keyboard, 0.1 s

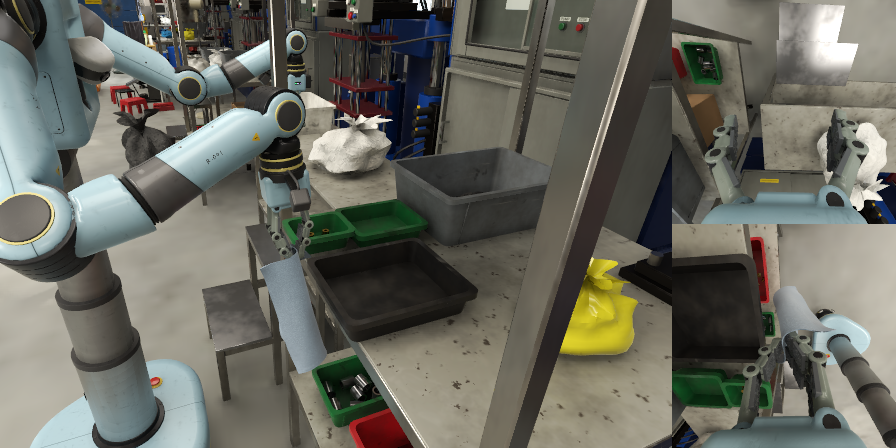R -63 367 602, 9 100 0, -92 8 -38, 3. L -120 331 1316, 0 100 0, -38 0 93, 104. Camera 497, 1 46 89, 100 -1 0

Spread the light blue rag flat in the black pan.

R> x3
